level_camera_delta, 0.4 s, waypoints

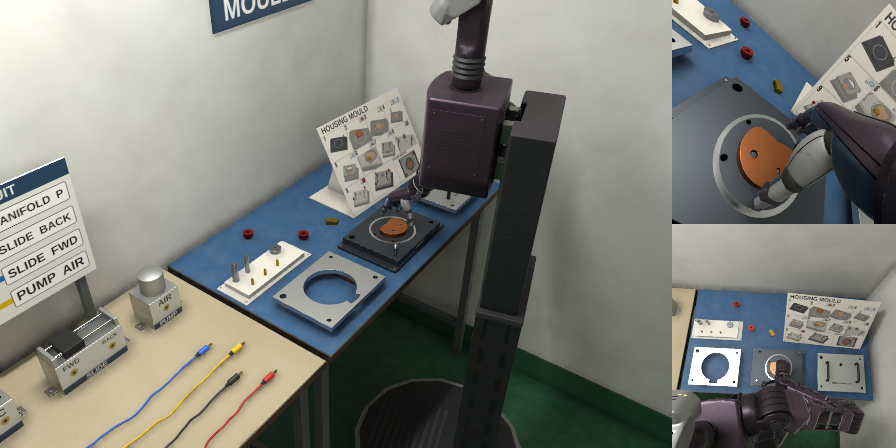R 174 996 1469, -4 100 -5, -79 0 61, 60, tips 12 -10 103, 13 88 104, 5 37 63, -8 34 56, -18 33 50. Base. Camera 1070, 0 57 82, 100 0 0

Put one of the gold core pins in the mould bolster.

R455485522501504499469t500525501i499482501m500500501r500500499l500500500 B500500500
